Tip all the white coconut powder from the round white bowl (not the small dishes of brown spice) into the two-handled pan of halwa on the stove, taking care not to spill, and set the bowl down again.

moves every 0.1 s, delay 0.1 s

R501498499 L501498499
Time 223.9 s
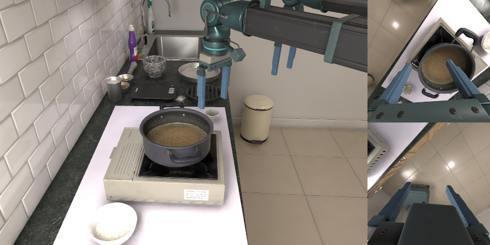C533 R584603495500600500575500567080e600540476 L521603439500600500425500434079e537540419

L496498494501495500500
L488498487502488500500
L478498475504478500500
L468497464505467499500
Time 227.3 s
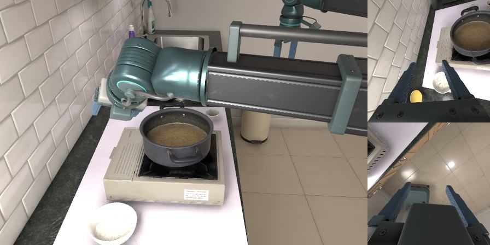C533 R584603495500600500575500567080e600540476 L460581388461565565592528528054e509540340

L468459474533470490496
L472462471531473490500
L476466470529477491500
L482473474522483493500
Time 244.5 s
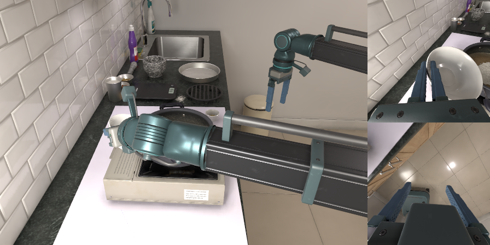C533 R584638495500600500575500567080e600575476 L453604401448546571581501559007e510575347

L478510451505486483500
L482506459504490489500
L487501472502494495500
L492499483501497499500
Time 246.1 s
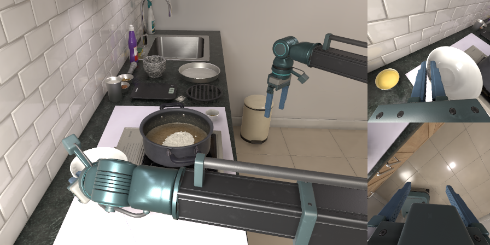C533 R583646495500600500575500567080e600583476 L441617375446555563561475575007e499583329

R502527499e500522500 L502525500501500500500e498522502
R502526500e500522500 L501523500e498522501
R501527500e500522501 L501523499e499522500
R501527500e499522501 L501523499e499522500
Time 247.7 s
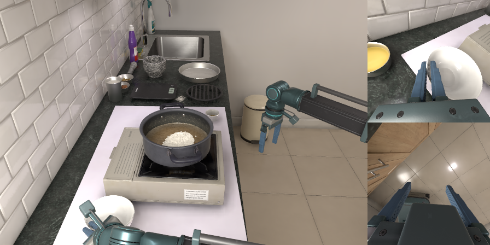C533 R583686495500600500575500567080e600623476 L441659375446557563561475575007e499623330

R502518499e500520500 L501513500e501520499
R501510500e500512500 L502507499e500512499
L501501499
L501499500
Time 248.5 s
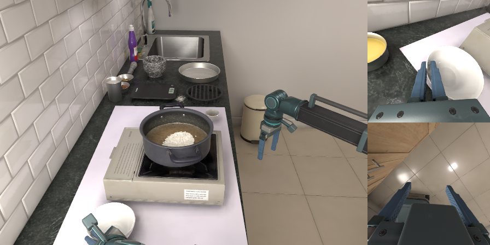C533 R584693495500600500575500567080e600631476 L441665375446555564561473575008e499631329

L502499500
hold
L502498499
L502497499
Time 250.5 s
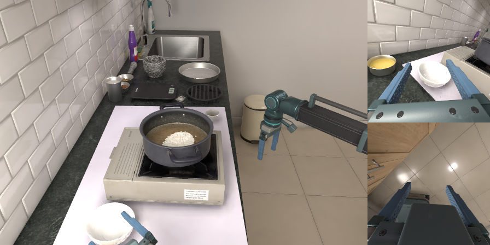C533 R584693495500600500575500567080e600631476 L458641362436517575569470566079e523631311

hold
hold
hold
hold
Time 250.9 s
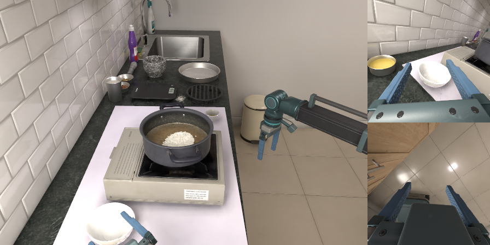C533 R583693495500600500575500567080e600631476 L458641362436517575569470566079e523631311

hold
hold
hold
hold
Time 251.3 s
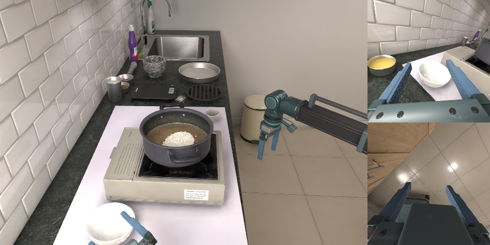C533 R583693495500600500575500567080e600631476 L458641362436517575569470566079e523631311

hold
hold
hold
hold
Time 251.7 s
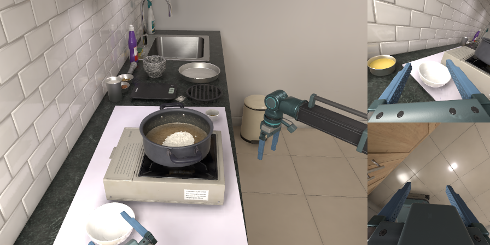C533 R584693495500600500575500567080e600631476 L458641362436517575569470566079e523631311

hold
hold
hold
hold
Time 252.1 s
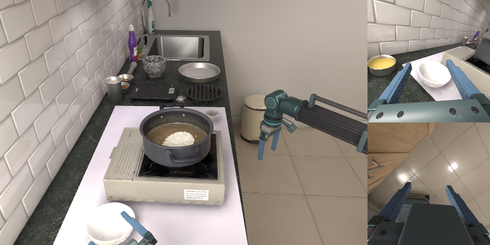C533 R584693495500600500575500567080e600631476 L458641362436517575569470566079e523631311

hold
hold
hold
hold
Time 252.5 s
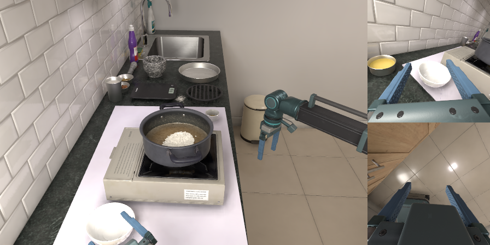C533 R583693495500600500575500567080e600631476 L458641362436517575569470566079e523631311

done
